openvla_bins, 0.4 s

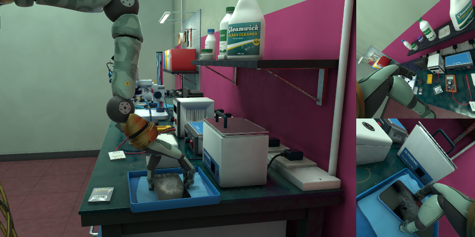R -20 146 653, 1 98 20, 98 -5 20, 65, tips 12 1 104, 18 78 105, 3 79 105. L -222 -329 869, 0 98 19, -59 16 -79, 81, tips 13 10 103, 18 -89 104, 3 -89 105. Camera 1045, -1 -98 -19

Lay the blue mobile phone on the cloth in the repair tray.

128 128 128 128 128 128 250 127 111 127 128 139 127 129 135 129 128 128 128 128 128 128 255 128 128 128 128 128 128 128 128 128
